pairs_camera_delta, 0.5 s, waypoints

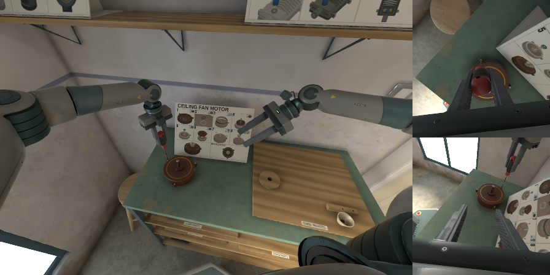R 149 -1 619, -78 51 37, -13 -70 70, 60. L -210 15 750, 0 71 70, 72 -49 49, 33. Base. Camera 1586, 0 -71 -70

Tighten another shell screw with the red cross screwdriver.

R: position x=+0 y=-1 z=+0 rotation rx=+0.1 ry=+0.1 rz=+0.0 | L: position x=-2 y=+0 z=+0 rotation rx=+0.3 ry=-50.4 rz=-49.8 grip=-10 | base forward=+0 left=+0 turn_left=+0.0
